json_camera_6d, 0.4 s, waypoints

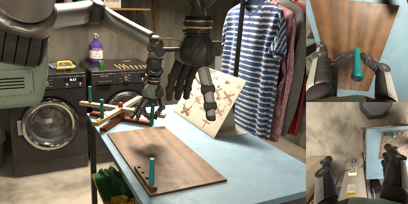R 87 1 697, -2 96 29, -37 -28 89, 126, tips 0 -75 145, 23 74 147, 0 74 147, -23 74 147. L -4 61 1390, -6 96 29, 92 -5 38, 12, tips 0 16 145, 23 -83 143, 0 -14 146, -23 -78 145. Base. Camera 580, 2 -96 -29
{"right": {"position": [0.087, 0.001, 0.697], "rotation": [-0.928, 0.086, -0.363, -0.372, -0.278, 0.886], "gripper": 0.126, "thumb": [0.000, -0.075, 0.145], "index": [0.023, 0.074, 0.147], "middle": [0.000, 0.074, 0.147], "ring": [-0.023, 0.074, 0.147]}, "left": {"position": [-0.004, 0.061, 1.390], "rotation": [-0.377, -0.288, 0.880, 0.924, -0.055, 0.378], "gripper": 0.012, "thumb": [0.000, 0.016, 0.145], "index": [0.023, -0.083, 0.143], "middle": [0.000, -0.014, 0.146], "ring": [-0.023, -0.078, 0.145]}, "base": [0.000, 0.000, 0.000]}

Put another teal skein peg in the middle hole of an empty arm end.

{"right": {"position": [0.087, 0.001, 0.698], "rotation": [-0.928, 0.085, -0.363, -0.372, -0.277, 0.886], "gripper": 0.126, "thumb": [0.000, -0.075, 0.145], "index": [0.023, 0.074, 0.147], "middle": [0.000, 0.074, 0.147], "ring": [-0.023, 0.074, 0.147]}, "left": {"position": [0.002, 0.009, 1.524], "rotation": [-0.376, -0.289, 0.880, 0.924, -0.045, 0.380], "gripper": 0.000, "thumb": [0.000, 0.005, 0.141], "index": [0.023, -0.088, 0.139], "middle": [0.000, 0.003, 0.139], "ring": [-0.023, -0.078, 0.145]}, "base": [0.000, 0.000, 0.000]}
